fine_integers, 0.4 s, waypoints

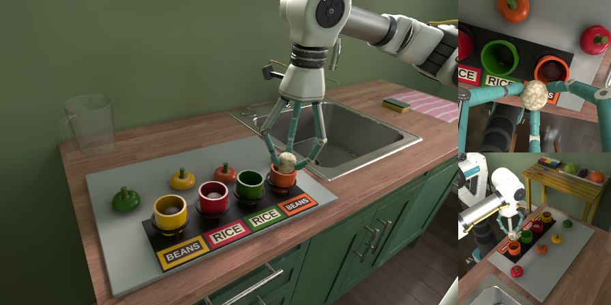R 416 -67 125, -1 -1 -100, -22 -98 1, 36, tips 0 -24 199, 22 12 199, -21 12 199. Camera 54 297 444, 73 -43 -53, -48 -88 6
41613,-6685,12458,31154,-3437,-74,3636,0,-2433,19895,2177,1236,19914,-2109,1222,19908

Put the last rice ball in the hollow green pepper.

44365,467,11658,31320,-2352,6,2152,0,-1962,19781,1473,814,19717,-1455,837,19725
